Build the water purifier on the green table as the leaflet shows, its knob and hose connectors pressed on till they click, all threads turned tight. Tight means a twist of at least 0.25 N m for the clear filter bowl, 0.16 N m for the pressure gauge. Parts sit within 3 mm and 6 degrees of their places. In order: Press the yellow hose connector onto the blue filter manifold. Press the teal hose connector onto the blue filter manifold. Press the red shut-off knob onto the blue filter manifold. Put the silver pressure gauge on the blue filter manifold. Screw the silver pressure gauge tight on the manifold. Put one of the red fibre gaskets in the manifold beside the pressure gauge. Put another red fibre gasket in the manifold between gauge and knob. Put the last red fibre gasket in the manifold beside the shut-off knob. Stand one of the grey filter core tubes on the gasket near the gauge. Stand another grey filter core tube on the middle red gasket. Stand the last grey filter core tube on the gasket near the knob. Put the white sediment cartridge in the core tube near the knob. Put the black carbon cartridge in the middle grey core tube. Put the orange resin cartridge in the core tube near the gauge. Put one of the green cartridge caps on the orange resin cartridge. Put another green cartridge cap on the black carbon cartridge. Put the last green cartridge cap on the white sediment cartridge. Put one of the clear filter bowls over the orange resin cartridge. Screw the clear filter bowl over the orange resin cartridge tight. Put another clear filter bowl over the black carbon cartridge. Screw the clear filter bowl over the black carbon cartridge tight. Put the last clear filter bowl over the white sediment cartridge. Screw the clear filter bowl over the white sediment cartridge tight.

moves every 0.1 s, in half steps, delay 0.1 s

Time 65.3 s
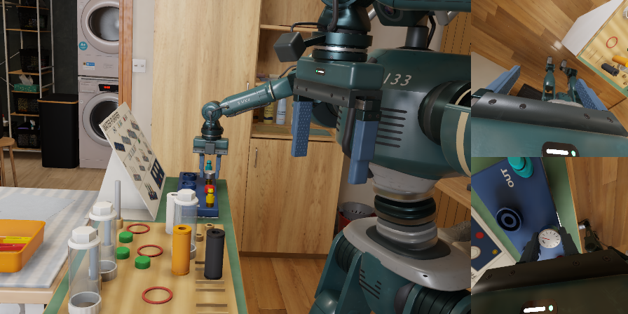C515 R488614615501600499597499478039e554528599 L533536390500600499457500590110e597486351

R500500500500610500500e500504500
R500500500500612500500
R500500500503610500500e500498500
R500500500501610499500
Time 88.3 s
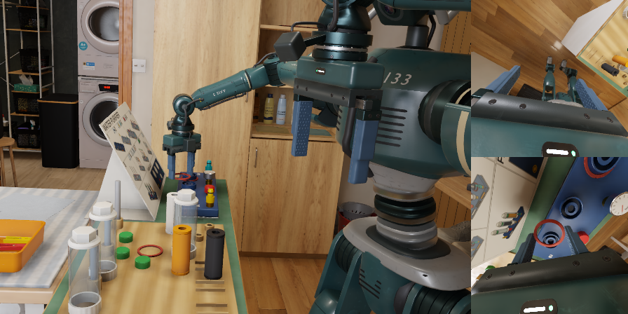C515 R471609594501600499571500570058e537521596 L533536390500600499457500590110e597486351

R518522549
R511514533
R505508517
hold
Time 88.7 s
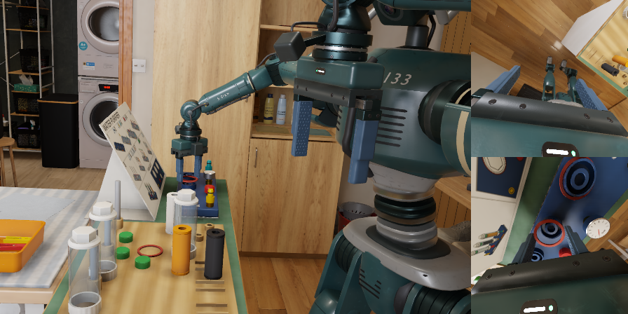C515 R473613602501600499571500570058e537521596 L533536390500600499457500590110e597486351

hold
hold
hold
R500502500496500496500
R500506500491500490500
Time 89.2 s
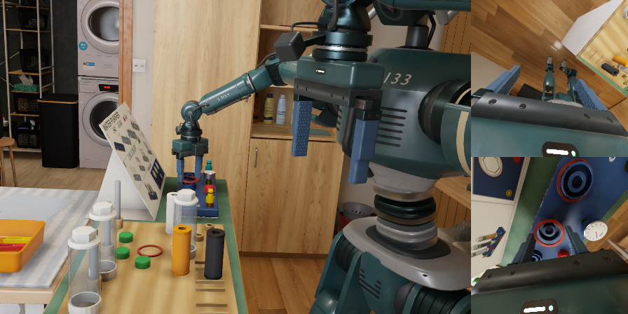C515 R473613602502600499571500570058e537521596 L533536390500600499457500590110e597486351

R497510500486500488500
R497510500488500490500
R499508501
R500506500
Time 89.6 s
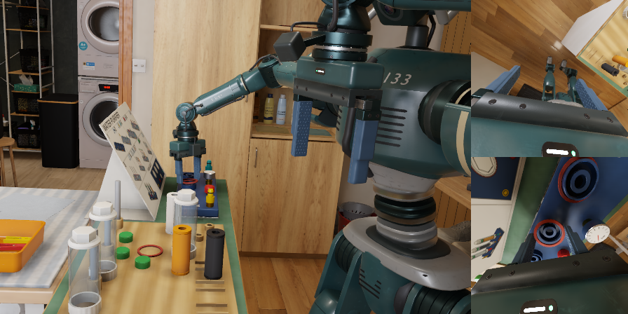C515 R473615602509599491571500570058e531523595 L533536390500600499457500590110e597486351

R503504497
R506502495
R504502496504500504500
R501504499510500507500
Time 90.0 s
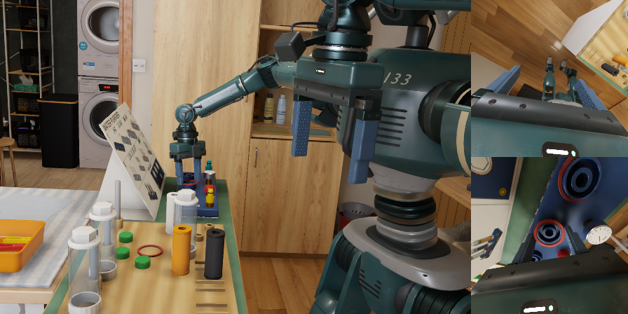C515 R473616602508599492571500570058e532522595 L533536390500600499457500590110e597486351

R501504499511500509500
R501506499509500510500
R500512500507500507500
R500518500
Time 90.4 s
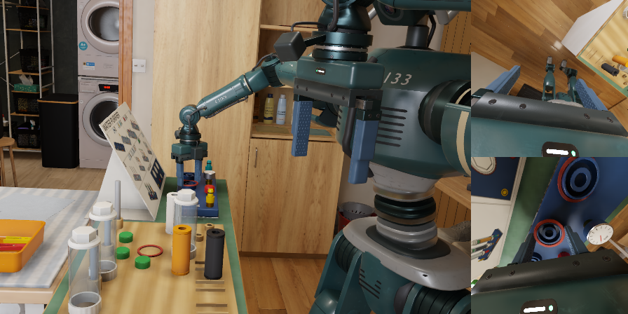C515 R473616602501600499571500570058e535521596 L533536390500600499457500590110e597486351

R500528500
R500534500
R501534501
R501530501
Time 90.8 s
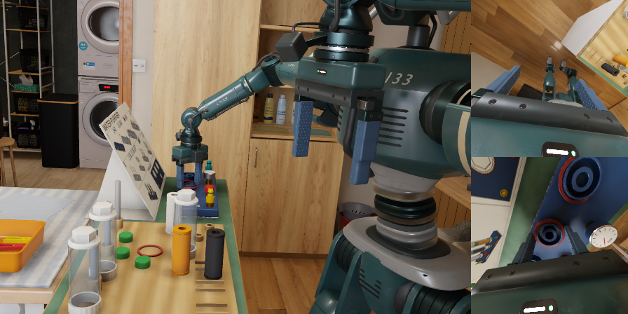C515 R473619602501600500572500570058e533522595 L533537389500600499457500590110e597486351

hold
hold
hold
R500512500
R500502500499500499512
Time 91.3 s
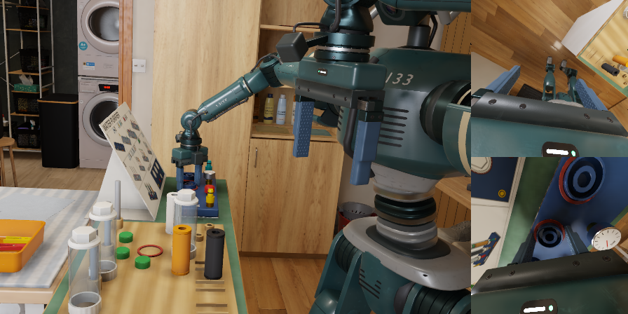C515 R473620602501600500572500570059e533522595 L534537389500600500457500590110e597486351

R500500500
hold
hold
R500498500
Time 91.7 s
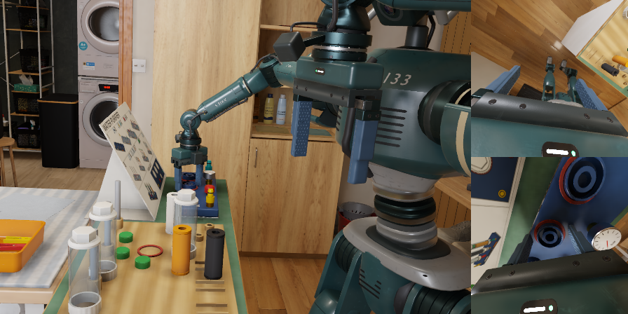C515 R473620602501600499572500570071e533522595 L533536390500600499457500590110e597486351

R500486497e515502505
R499472493501500501500
R497458473
R495450450500498500500
